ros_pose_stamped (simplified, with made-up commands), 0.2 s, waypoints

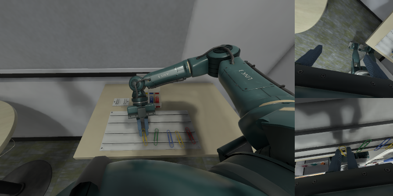R 318 -101 22, -63 14 -77, -21 -98 0, 15. L 390 395 374, 0 0 -100, 0 -100 0, 110. Base. Head -22 44. Camera 105 -31 444, 67 -27 -69, -38 -93 0
right_pose: {position: {x: 0.3180, y: -0.1014, z: 0.0224}, orientation: {x: -0.934, y: 0.101, z: 0.340, w: 0.038}}
right_gripper: {position: 0.0155}
left_pose: {position: {x: 0.3896, y: 0.3948, z: 0.3737}, orientation: {x: 1.000, y: 0.001, z: 0.000, w: 0.000}}
left_gripper: {position: 0.1100}
base: {forward: 0.0000, left: 0.0000, turn_left: 0.000}
head: {pan: -0.389, tilt: 0.768}

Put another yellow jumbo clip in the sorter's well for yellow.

right_pose: {position: {x: 0.3334, y: -0.1090, z: 0.0496}, orientation: {x: -0.943, y: 0.108, z: 0.312, w: 0.037}}
right_gripper: {position: 0.0127}
left_pose: {position: {x: 0.3894, y: 0.3948, z: 0.3738}, orientation: {x: 1.000, y: 0.001, z: 0.000, w: 0.000}}
head: {pan: -0.386, tilt: 0.767}
